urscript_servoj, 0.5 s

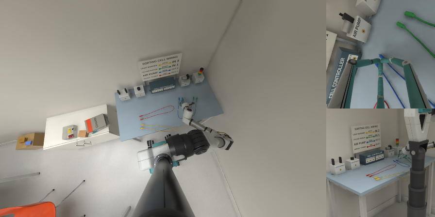R joints -19 49 -25 115 -19 -50 -103, 490 -387 44, 74 -20 -65, -62 17 -76, 0, tips 0 -7 197, 5 3 197, -5 3 197. Torso joints 480. Base. Camera 27 -25 1179, 35 -9 -93, -27 -96 0
servoj([-0.3370, 0.8553, -0.4335, 2.0038, -0.3370, -0.8783, -1.7946])
rq_move(255)
set_thumb([0.000, -0.007, 0.197])
set_index([0.005, 0.003, 0.197])
set_middle([-0.005, 0.003, 0.197])
set_torso([0.480])
set_base([0.000, 0.000, 0.0000])

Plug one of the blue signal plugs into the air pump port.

servoj([-0.2740, 0.8017, -0.4613, 1.8789, -0.3532, -0.8073, -1.8018])
rq_move(234)
set_thumb([0.000, -0.014, 0.199])
set_index([0.012, 0.007, 0.200])
set_middle([-0.012, 0.007, 0.200])
set_base([0.000, 0.000, 0.0001])
